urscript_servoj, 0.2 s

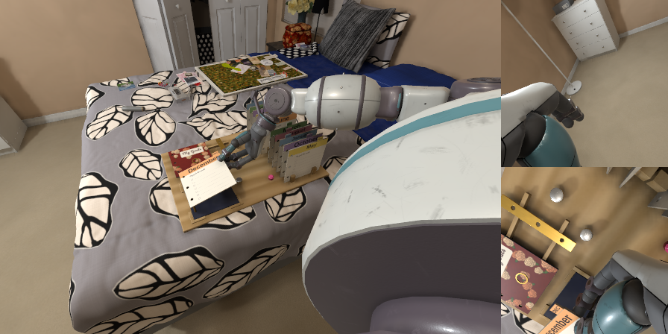R joints -23 71 42 112 108 -57 121, 545 -492 798, 54 81 -25, -16 -20 -97, 0, tips 21 49 153, 34 66 154, 9 67 154. L joints 91 44 -23 104 50 -104 27, 788 338 1074, 0 0 -100, -100 0 0, 119, tips 22 14 152, 30 -130 154, 6 -130 154. Torso joints 346. Base. Head -60 45. Camera 202 -70 1298, 35 -61 -71, -87 -50 0
servoj([-0.4066, 1.2454, 0.7335, 1.9596, 1.8887, -0.9898, 2.1041]) # right
rq_move(255) # right
set_thumb([0.021, 0.049, 0.153]) # right
set_index([0.034, 0.066, 0.154]) # right
set_middle([0.009, 0.067, 0.154]) # right
servoj([1.5893, 0.7709, -0.4033, 1.8227, 0.8650, -1.8126, 0.4777]) # left
rq_move(0) # left
set_thumb([0.022, 0.014, 0.152]) # left
set_index([0.030, -0.130, 0.154]) # left
set_middle([0.006, -0.130, 0.154]) # left
set_torso([0.346])
set_base([0.000, 0.000, 0.0000])
set_head([-1.0485, 0.7843])

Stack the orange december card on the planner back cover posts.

servoj([-0.4038, 1.2491, 0.7145, 1.9528, 1.8914, -0.9757, 2.0937]) # right
set_thumb([0.024, 0.066, 0.147]) # right
set_index([0.032, 0.058, 0.151]) # right
set_middle([0.008, 0.060, 0.150]) # right
set_base([0.000, 0.000, 0.0001])
set_head([-1.0459, 0.7851])
